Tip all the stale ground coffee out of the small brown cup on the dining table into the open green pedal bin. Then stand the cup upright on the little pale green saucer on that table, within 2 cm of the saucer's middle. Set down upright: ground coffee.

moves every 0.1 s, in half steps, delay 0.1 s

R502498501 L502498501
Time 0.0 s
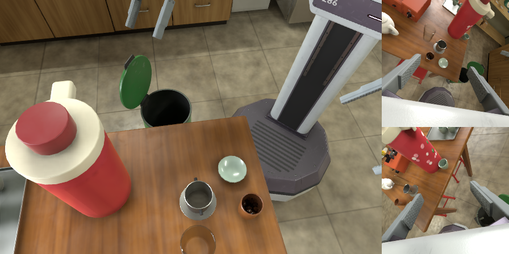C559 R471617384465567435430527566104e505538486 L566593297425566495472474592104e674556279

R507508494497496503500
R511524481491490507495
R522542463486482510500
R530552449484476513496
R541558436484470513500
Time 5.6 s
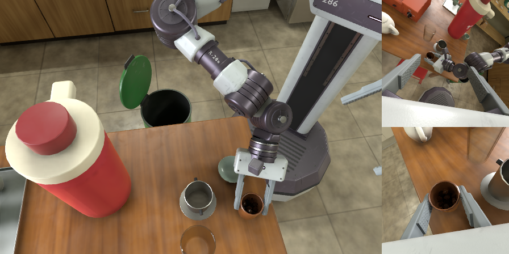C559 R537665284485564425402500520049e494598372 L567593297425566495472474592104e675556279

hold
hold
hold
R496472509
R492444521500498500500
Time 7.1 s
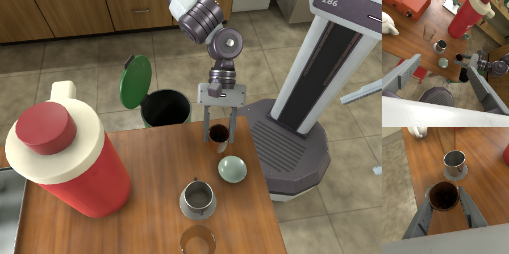C559 R516650326497565424400499504049e473589427 L566593297425566495472474592104e675556279

R447530608504496506500
R447536606506498507500
R448546604505500508500
R447552602507502509500
R448560600509504510500
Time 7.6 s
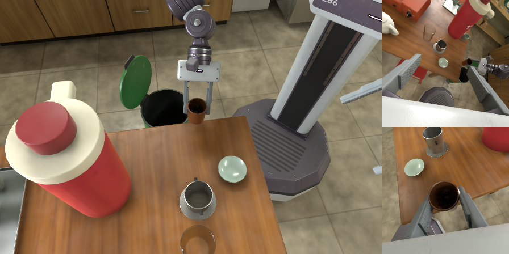C559 R503660352494568427400494502049e479586457 L566593297425566495472474592104e675556279

R449564596511506511500
R450572594513508511500
R450576592513510511500
R451580591515510510500
R454582588515512510500
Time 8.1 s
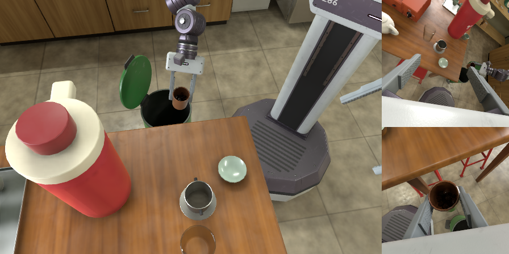C559 R491677374484574435401485507049e483584467 L566593297425566495472474592104e675556279

R456586584515512510500
R458586585517512511500
R458588585517510511500
R458586585517510511500e497528484
R460588585515510510500e499536480
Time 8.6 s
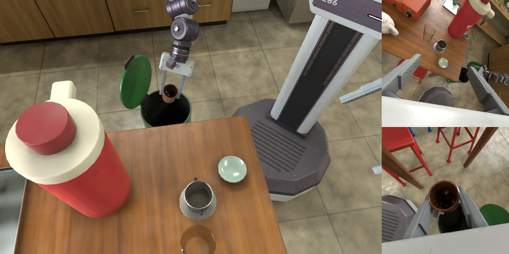C559 R480699394473581448404476513049e484590466 L566593297425566495472474592104e675556279

R458584583515510510500
R462586584518508509500
R463586582517506511500
R465584581517506511500
R469580578517504511500
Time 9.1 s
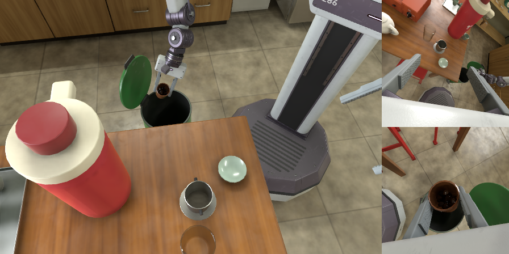C559 R471720414463584460407467515049e485601462 L566593297425566495472474592104e675556279

R471572570515504510500
R477564562514502509500
R481550551512502509500
R487538540510500508500
R493522523
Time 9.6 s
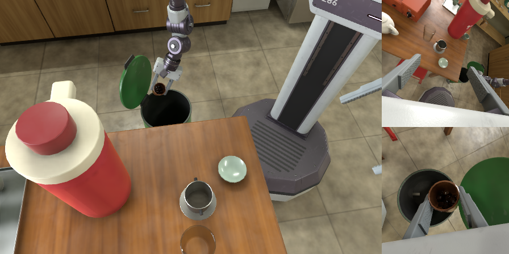C559 R465735428457585470410459513049e489612458 L566593297425566495472474592104e675556279

hold
hold
hold
hold
hold
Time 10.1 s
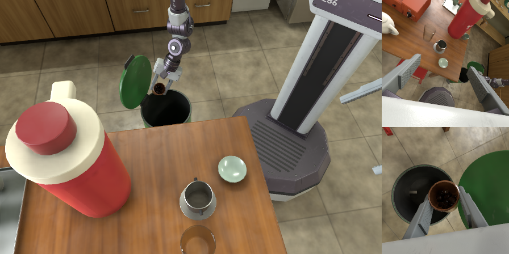C559 R465736429456585471410458512049e490613458 L566593297425566495472474592104e674556279

R500498500
R501498498
hold
hold
hold
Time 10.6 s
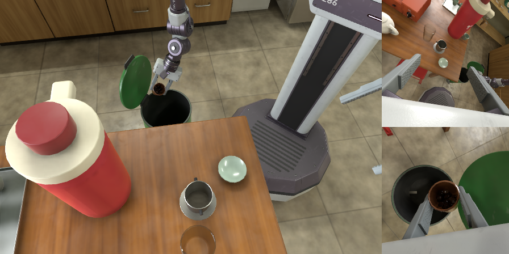C559 R465736429456585471410458512049e490613458 L566593297425566495472474592104e674556279

hold
hold
hold
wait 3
R497508507511504506500
R493518514522508515500
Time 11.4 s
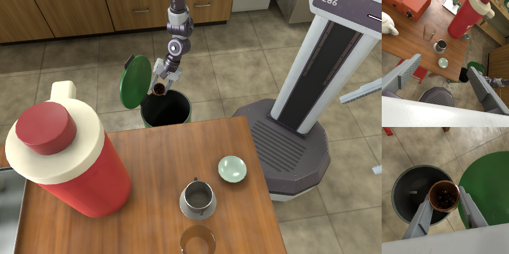C559 R464737429455585473411457512049e490613457 L566593297425566495472475592104e674556279

R491522518531508520500
R490520520535504522500
R491516518537500522500
R494512517539496521500
R494508515539494521500
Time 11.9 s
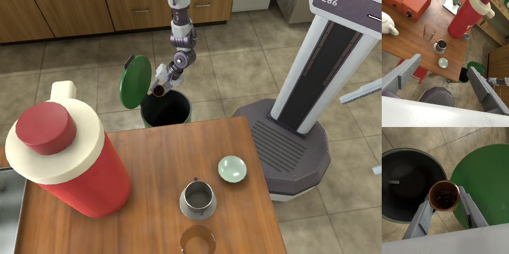C559 R462742434441581497419441499049e492621450 L566593297425566495471474592104e674556279

R495504513538490518500
R498502510536488518500
R498498510537486516500
R499498508537486516500
R498496510537486516500
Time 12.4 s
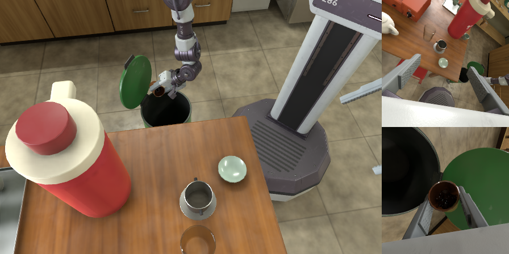C559 R461743436430570513430435472049e495628443 L566593297425566495472474592104e674556279

R502494507537484516500
R502492507537484516500
R500490506537484516500
R500490504537484516500
R500488504535482515500
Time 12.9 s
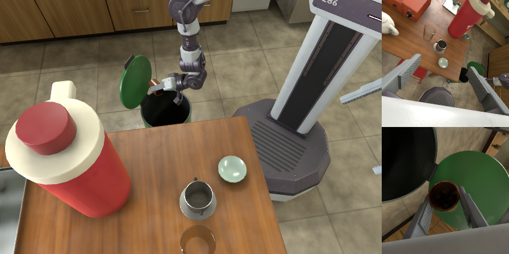C559 R461741438419555522443440444049e500635436 L566593297425566495472474592104e674556279

R501486503535482515500
R503486503534482517500
R504486501534484517500
R504484501533484519500
R502482501533484519500
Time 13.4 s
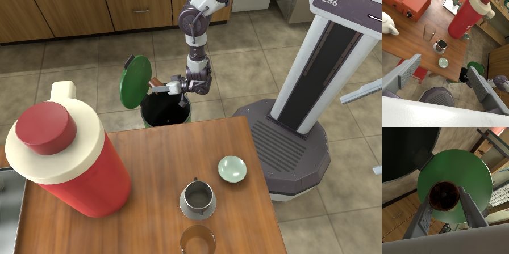C559 R461738438410537523460453421049e508642431 L566593297425566495472474592104e674556279

R504484501532484518500
R504486501530484518500
R504486500526486516500
R503486499522488515500
R503488499517492513500
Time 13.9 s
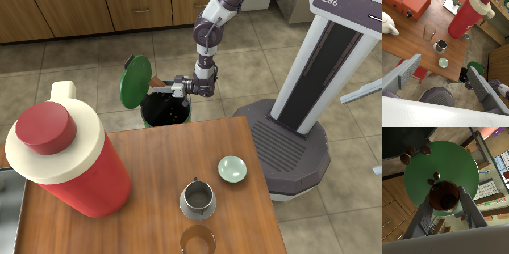C559 R461735438404519518477469408049e519649427 L566593297425566495472474592104e674556279

R502492501514494509500
R504494501
R502496501503498503500
hold
hold
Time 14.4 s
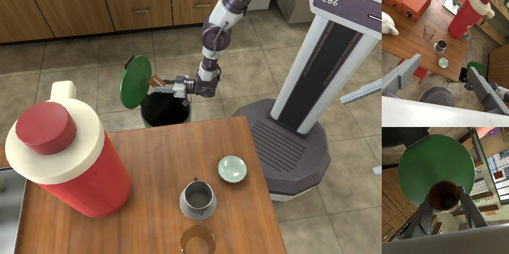C559 R462734438402514516481474405049e524651426 L566593297425566495472474592104e674556279

hold
hold
hold
R501496498498500499500
R505484487492500493500
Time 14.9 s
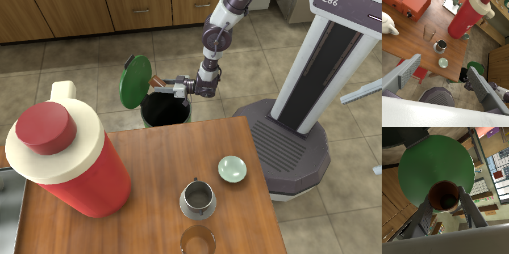C559 R462734438402514516481474405049e524651426 L566593297425566495472474592104e674556279

R509470471486502486500
R511454455479502482500
R515442444474504479500
R518432436469504480500
R522426431465504478500
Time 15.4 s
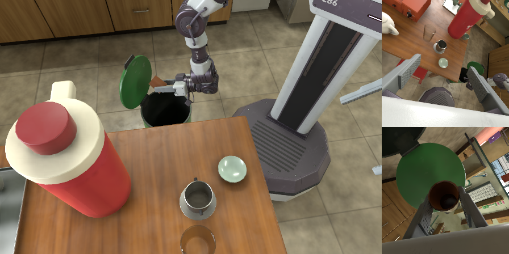C559 R465724427406531514473461412049e499635429 L566593297425566495472474592104e674556279

R522426429465504480500
R521424427465506480500
R521426427464506482500
R523424427464506482500
R523424427461506483500
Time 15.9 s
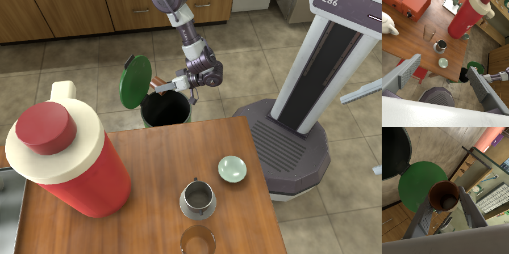C559 R470706410413550506462443428049e486618434 L566593297425566495472474592104e675556279

R523422427461506485500
R524422426462506488500
R525424426462508488500
R525426426463508486500
R528426425461508485500
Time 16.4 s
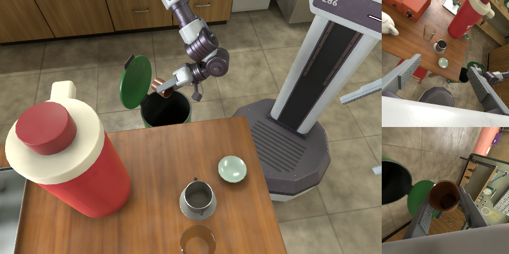C559 R475690394419559496451430449049e482610438 L566593297425566495472474592104e675556279

R529428423463506486500
R531432422463506486500
R531434422463508486500
R534436421463508484500
R536436420461508483500
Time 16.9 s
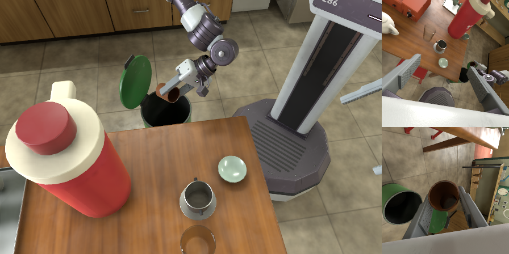C559 R483672374427566480438425478049e481607440 L566593297425566495472474592104e675556279

R538440420461506483500
R540442421462506482500
R542446422465506480500
R544450423465506480500
R544452423465506480500
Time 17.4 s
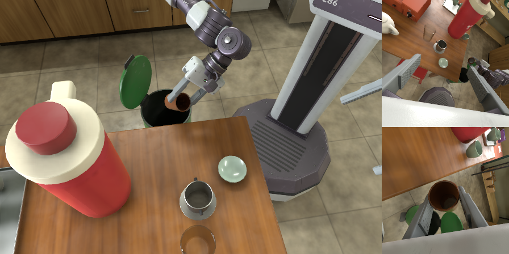C559 R492659354436568463426433504049e482611433 L566593297425566495472474592104e675556279

R545454425465508478500
R547456426469508475500e510522446
R550458429469506475500e511522447
R550460429469506475500e515524448
R551462432469506474500e520528452
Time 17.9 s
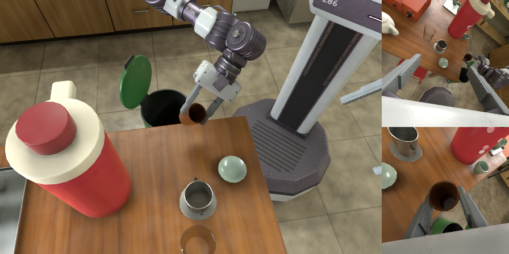C559 R503649336447568449416452524049e484616421 L566593297425566495472474592104e675556279

R551464432470506472500
R553468432471506470500
R555472433473506471500
R554476435474506471500
R553480439478506473500
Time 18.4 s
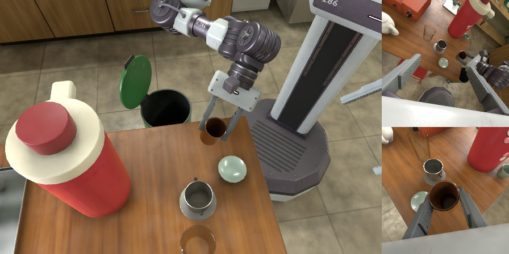C559 R516642320460566436409481537049e491624409 L566593297425566495472474592104e675556279

R551490444484504475500
R547498449486502480500e540530457
R540508457490502486500e532522467
R531512469493502491500e524514477
R521512484e518512487
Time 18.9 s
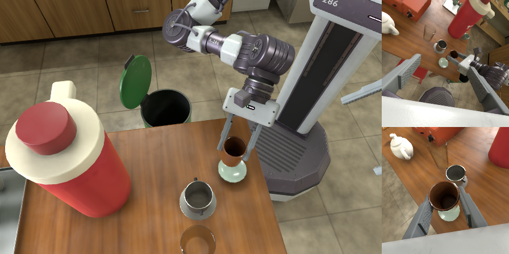C559 R526642307468564430409499541049e499630399 L566593297425566495472474592104e675556279

Re508508495
R504500501
hold
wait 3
R500498504
R500498506
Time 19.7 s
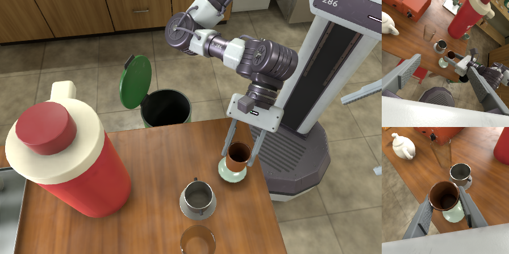C559 R527643306469564430409500541049e500630399 L567593297425566495472474592104e675556279

hold
hold
hold
R504516508
R506532513
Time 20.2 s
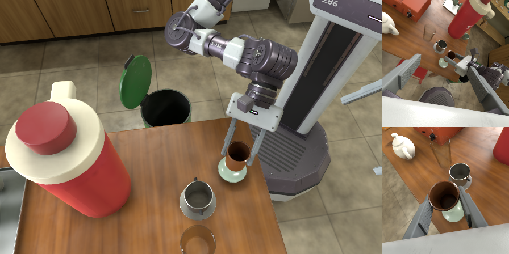C559 R527644307469564430409500541049e499630399 L567593297425566495472474592104e675556279

R505548515
R503552514
R506554513
R505548510
R505540508
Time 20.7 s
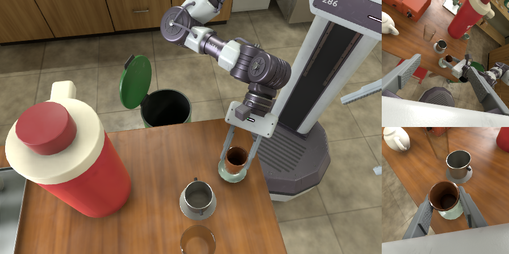C559 R527655309469564430409500541049e496629403 L566593297425566495472474592104e675556279

R504534506
R502526505
R504520506
hold
R503502503
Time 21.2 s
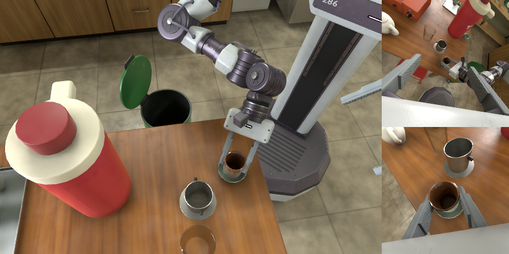C559 R527662309469564430409500541049e494625403 L566593297425566495472474592104e675556279

R503500503
hold
hold
hold
R503500503500500500526
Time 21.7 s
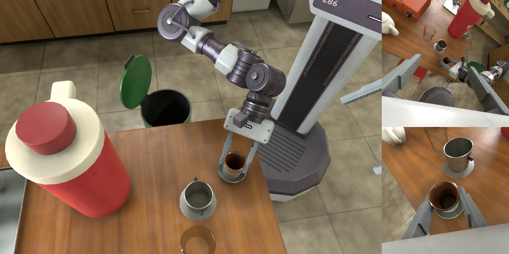C559 R527662309469564430409500541049e494626403 L566593297425566495472474592104e675556279

hold
hold
hold
hold
hold
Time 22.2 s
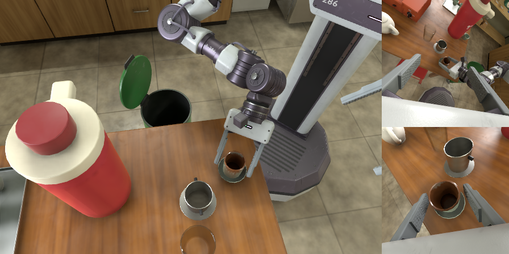C559 R528663309469564430409500541075e494626403 L567593297425566495472474592104e675556279

R504488508
R505466510e497494497
R507442515e491484490
R509422521e490480486
R511414523e490478481
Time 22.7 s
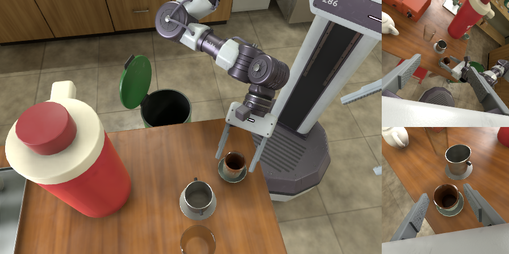C559 R529653312469564430409500541075e492623401 L566593297425566495472474592104e675556279

R511416521e493482478
R510426519e496484477
R507438515500500500500e498486478
R504454512
hold
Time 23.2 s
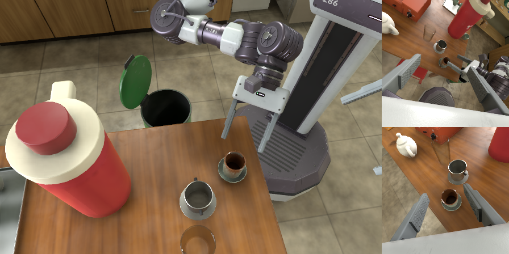C559 R530637315469564430409500540075e491618397 L567593297425566495472474592104e675556279

R502492505
hold
hold
hold
hold
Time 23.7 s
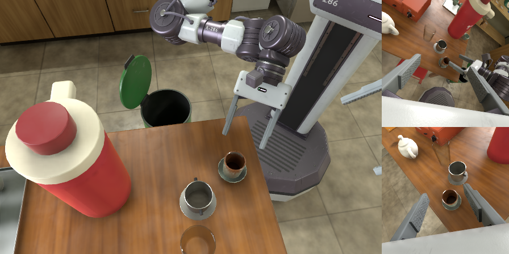C559 R531636316469564430409500540075e491618396 L566593297425566495472474592104e675556279

hold
hold
hold
hold
hold
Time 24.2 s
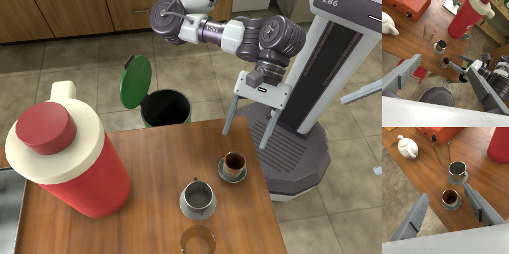C559 R531636316469564430409500540075e491618396 L566593297425566495472474592104e675556279

done
